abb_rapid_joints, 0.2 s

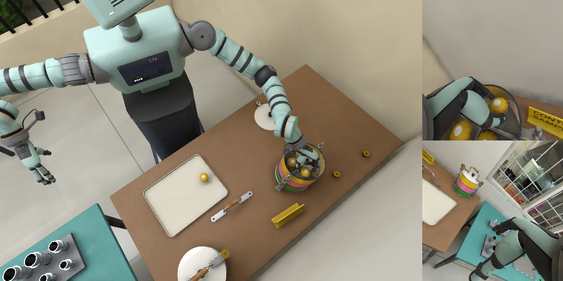R joints -32 92 66 129 117 -91 62, 367 -389 333, 0 0 -100, 100 0 0, 81, tips 13 -10 103, 18 89 104, 3 90 105. L joints 45 50 -15 86 49 -93 121, 652 410 170, 46 -22 -86, -43 -90 0, 19, tips 12 -17 104, 13 -60 105, 5 -37 56. Torso joints 222. Base. Camera 794 34 1020, -41 11 -90, 36 93 -6
T_ROB_R: MoveAbsJ [-32.4,91.8,65.7,129.1,116.8,-90.6,62.2], vmax, fine, tool0;
T_ROB_R: g_MoveTo 80.6;
T_ROB_R: Set_thumb [12.6,-10.3,103.3];
T_ROB_R: Set_index [17.8,89.0,104.3];
T_ROB_R: Set_middle [3.4,89.6,105.3];
T_ROB_L: MoveAbsJ [44.7,50.3,-15.3,85.6,49.5,-92.9,120.7], vmax, fine, tool0;
T_ROB_L: g_MoveTo 18.7;
T_ROB_L: Set_thumb [12.4,-17.4,103.9];
T_ROB_L: Set_index [12.7,-60.2,104.8];
T_ROB_L: Set_middle [5.3,-37.2,55.5];
Set_torso [221.8];
Set_base [0.0,0.0,0.0];

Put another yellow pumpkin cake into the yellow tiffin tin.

T_ROB_L: MoveAbsJ [44.3,50.2,-15.5,85.4,48.9,-92.1,120.6], vmax, fine, tool0;
T_ROB_L: g_MoveTo 3.7;
T_ROB_L: Set_thumb [12.8,-21.3,103.6];
T_ROB_L: Set_index [12.7,-56.6,104.5];
T_ROB_L: Set_middle [5.3,-37.3,55.4];
Set_base [-0.1,0.1,0.0];
